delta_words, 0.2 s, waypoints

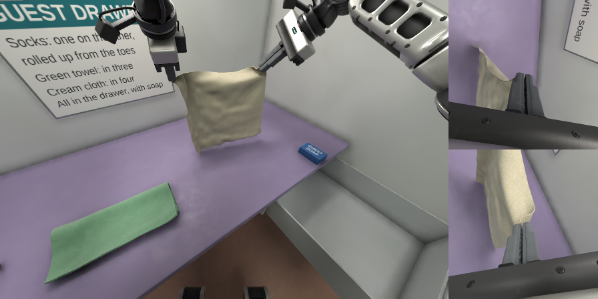R 119 125 497, -61 73 32, -23 -55 80, 2. L -138 126 421, -15 84 53, -23 -55 80, 1. Base. Head 0 43. Camera 1248, 0 68 73, 100 0 0

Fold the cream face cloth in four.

R right 10 down 20 near 30 tipaway 0 close 2 L right 10 down 20 near 30 tipaway 0 close 1 B500500499
